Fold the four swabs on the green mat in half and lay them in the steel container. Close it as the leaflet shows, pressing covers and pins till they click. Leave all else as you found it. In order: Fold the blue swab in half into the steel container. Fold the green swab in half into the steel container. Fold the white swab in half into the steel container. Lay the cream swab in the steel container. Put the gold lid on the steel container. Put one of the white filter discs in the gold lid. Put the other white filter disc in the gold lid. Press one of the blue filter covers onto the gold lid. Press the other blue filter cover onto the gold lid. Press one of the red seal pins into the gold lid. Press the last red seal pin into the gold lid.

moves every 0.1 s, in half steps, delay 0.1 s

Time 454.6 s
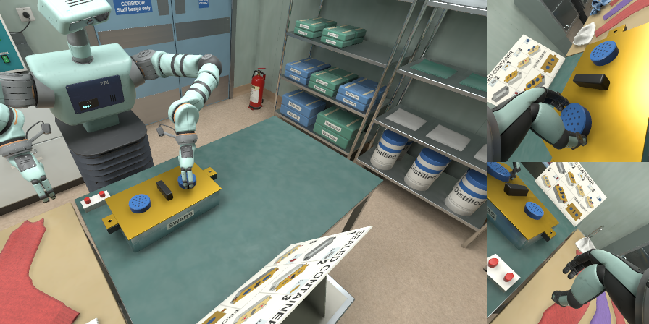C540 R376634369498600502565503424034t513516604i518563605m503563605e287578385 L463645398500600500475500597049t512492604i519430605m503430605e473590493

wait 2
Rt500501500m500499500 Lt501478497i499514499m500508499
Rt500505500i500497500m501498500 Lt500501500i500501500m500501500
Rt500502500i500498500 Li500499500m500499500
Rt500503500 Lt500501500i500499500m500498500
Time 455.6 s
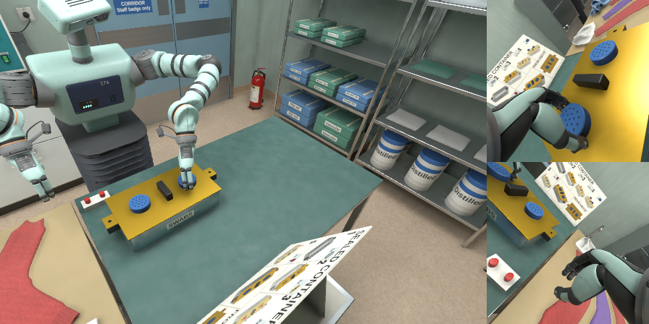C540 R376634369498600502565503424023t513523604i518558605m504559605e287578385 L463646398500600500475500597057t512496604i519426605m503427605e473590493

Lt501505500i499494500m500494500
Ri500501500 Lt500501501i499500500m500499500
Lt500499501i500502500
Lt500498500
Li500501500
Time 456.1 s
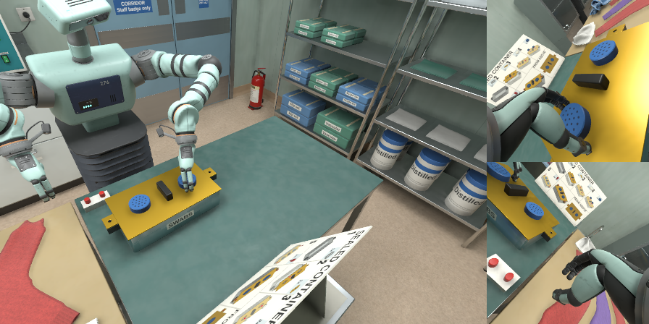C540 R376634369498600502565503424029t513518605i518560605m504560605e287578385 L463646398500600500475500597069t513502605i518420605m503420605e473590493

Lt500499500
R501498504
R505500509
R508504514498500500500 L500494502
R509508518498500498500
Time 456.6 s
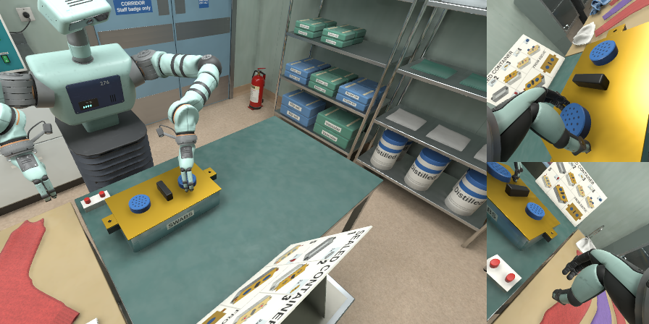C540 R377635370498600502565503424029t513518605i518560605m504560605e288578384 L463646398500600500475500597067t513501605i518421605m503421605e473590493

R512512524498500498500 L499492504
R516514527498500498500 L499490504
R518518527498500498500 L499486504
R518520527 L497482504
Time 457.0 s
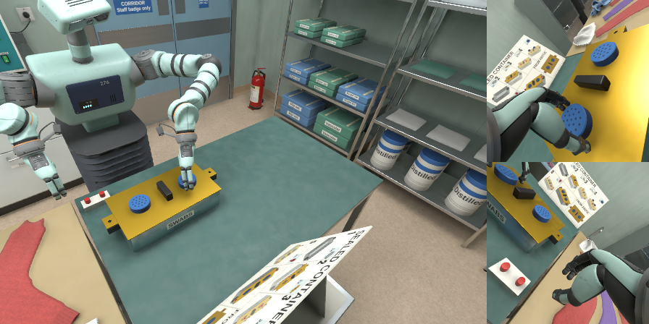C540 R380638375500600501565501424029t513518605i518560605m504560605e291579383 L463644398500600500475500597067t513501605i518421605m503421605e473589493

R516524527498500500500 L497478504
R512526522 L497474504
R513526520 L497472504
R512528522 L497472506
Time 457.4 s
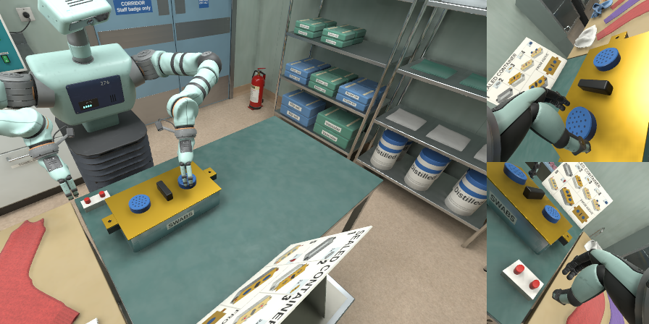C540 R384644380500600500565500424029t513518605i518560605m504560605e297580380 L463640398500600500475500597067t513501605i518421605m503421605e472587493

R511526520 L499472506
R509520516 L499474504
R508516514 L499480504
R504512511 L497486504
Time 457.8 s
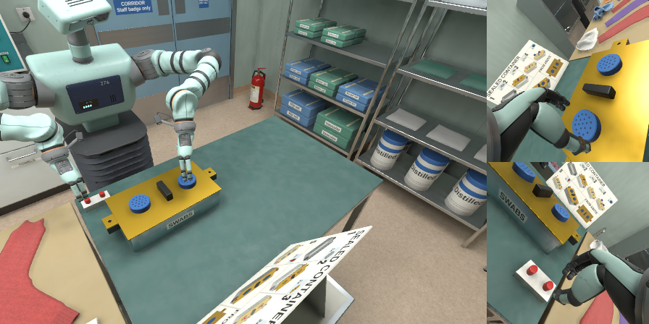C540 R386650383500600500565500424029t513518605i518560605m504560605e303583378 L463635399500600500475500597067t513501605i518421605m503421605e472585494

R503506509 L498490502
R501500504
hold
hold
hold
